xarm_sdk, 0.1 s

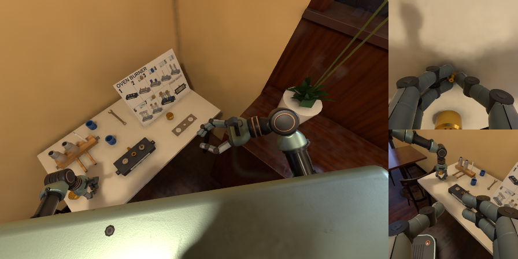R 333 -73 402, 11 88 -46, 99 -7 11, 24, tips 0 -21 145, 12 20 146, -12 20 146. L 312 481 16, 0 1 -100, -99 -16 0, 1, tips 0 11 145, 12 -8 146, -12 -7 146. Base. Head -8 61. Camera 116 -10 874, 48 -7 -88, -15 -99 0
right.set_servo_cartesian([333.1, -72.7, 401.5, 166.1, -61.6, 98.3])
right.set_gripper_position(162)
right.move_thumb(0.0, -21.2, 145.4)
right.move_index(11.5, 20.0, 146.2)
right.move_middle(-11.5, 20.0, 146.2)
left.set_servo_cartesian([312.4, 480.6, 16.3, 180.0, 0.4, -80.6])
left.set_gripper_position(9)
left.move_thumb(0.0, 10.9, 145.0)
left.move_index(11.5, -8.2, 146.1)
left.move_middle(-11.5, -7.0, 146.3)
base.move(0.0, 0.0, 0.0)
head.move(-8.4, 61.1)

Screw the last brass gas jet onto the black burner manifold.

right.set_servo_cartesian([333.6, -72.1, 401.4, 166.2, -61.6, 98.2])
right.set_gripper_position(160)
right.move_thumb(0.0, -20.8, 145.1)
right.move_index(11.5, 20.3, 146.3)
right.move_middle(-11.5, 20.3, 146.3)
left.set_servo_cartesian([312.3, 481.2, 19.4, 180.0, 0.3, -80.6])
left.set_gripper_position(0)
left.move_thumb(0.0, 4.2, 142.1)
left.move_index(11.5, -3.2, 144.0)
left.move_middle(-11.5, -2.0, 144.3)
